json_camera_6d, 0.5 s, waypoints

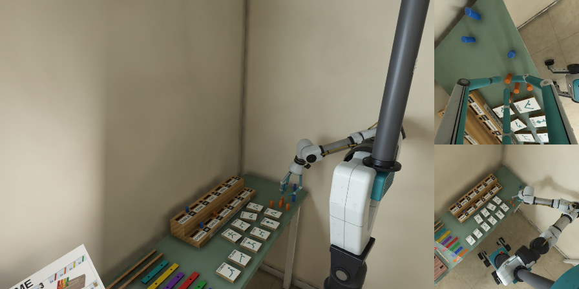R 383 264 1488, -22 85 48, -9 47 -88, 27, tips 0 -20 199, 17 10 199, -17 10 199. Base. Camera 847, 0 -94 -35
{"arm": {"position": [0.383, 0.264, 1.488], "rotation": [0.972, 0.235, 0.030, -0.087, 0.474, -0.876], "gripper": 0.027, "thumb": [0.000, -0.020, 0.199], "index": [0.017, 0.010, 0.199], "middle": [-0.017, 0.010, 0.199]}, "base": [0.000, 0.000, 0.000]}

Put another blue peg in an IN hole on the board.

{"arm": {"position": [0.438, 0.263, 1.512], "rotation": [0.964, 0.262, 0.037, -0.100, 0.488, -0.867], "gripper": 0.028, "thumb": [0.000, -0.021, 0.199], "index": [0.017, 0.009, 0.199], "middle": [-0.018, 0.010, 0.199]}, "base": [0.000, 0.001, 0.000]}
